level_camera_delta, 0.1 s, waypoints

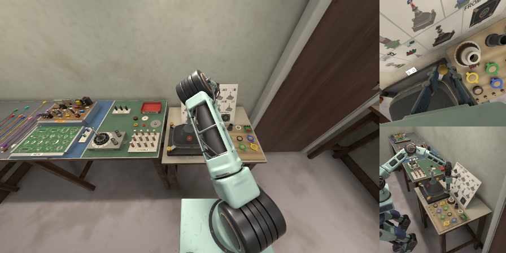R 126 676 631, 0 100 0, 98 0 -21, 27. Base. Camera 751, 0 75 66, 100 0 0

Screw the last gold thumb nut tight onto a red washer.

R500499500500498499510 B499500500
